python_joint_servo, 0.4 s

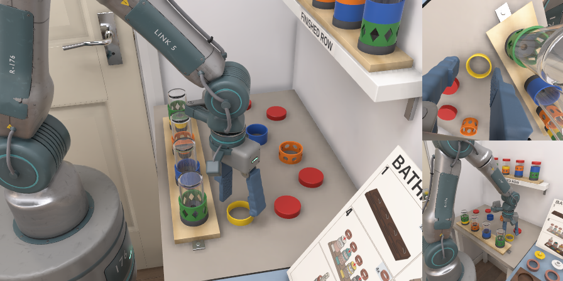R joints -5 11 128 2 43 -57, 414 40 45, -3 2 -100, -87 50 4, 63. Torso joints 32. Camera 509 -570 639, -16 79 -59, 99 16 -5
arm.servo_j([-0.085, 0.188, 2.235, 0.040, 0.747, -0.992])
arm.gripper.move(0.063)
torso.move(0.032)

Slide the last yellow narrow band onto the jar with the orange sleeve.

arm.servo_j([-0.087, 0.197, 2.241, 0.041, 0.732, -0.991])
